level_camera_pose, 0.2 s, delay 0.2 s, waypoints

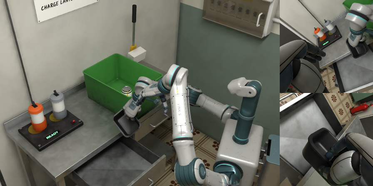R -32 1133 1294, 4 87 50, -64 40 -65, 0, tips 16 43 121, 22 58 122, 3 53 123, -12 53 119, -27 53 107. L 52 859 1053, 0 100 0, 83 0 -56, 93, tips 15 10 122, 21 -103 119, 4 -105 123, -13 -106 119, -28 -102 98. Camera 2205, 0 60 80, 100 0 0
R492783574504587550436540435000t500500500i500500500m500500500r500500500l500500500 L513715513500600500583500444093t500500500i500500500m500500500r500500500l500500500

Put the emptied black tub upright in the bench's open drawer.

R488804563497598521435515425000t495525485i498482493m502480487
